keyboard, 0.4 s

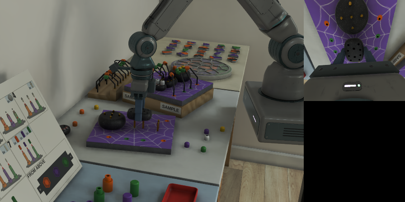R -12 547 1287, 0 100 -1, 11 1 99, 55. Base. Camera 1419, 2 36 93, 100 -5 0

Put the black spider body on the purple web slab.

> f8 w1 x10
